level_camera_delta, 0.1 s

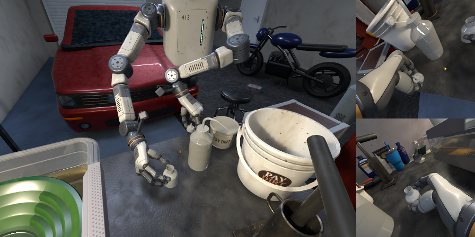R -27 451 325, 85 47 -24, -22 -11 -97, 37, tips 16 20 124, 24 72 125, 6 72 125, -10 43 56, -22 42 51. L 60 418 533, 1 100 -1, -81 1 59, 16, tips 15 -25 124, 15 -68 125, 6 -44 64, -10 -43 57, -22 -42 51. Camera 497, 1 58 82, 100 -2 0

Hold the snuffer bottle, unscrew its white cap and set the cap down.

R500500500500500500484t502522495i498490498m500489497r500500500l500500500 L500534500500503500485t501487497i502513497m500499499r500500500l500500500
